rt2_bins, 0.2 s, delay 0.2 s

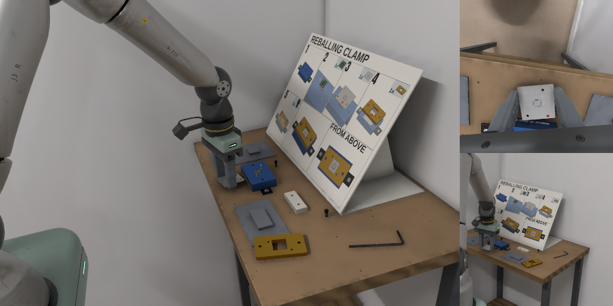R 463 253 22, 0 0 -100, -24 97 0, 45. Camera 332 -482 482, 17 86 -47, 96 -25 -11

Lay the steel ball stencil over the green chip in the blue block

0 128 128 136 128 128 130 176
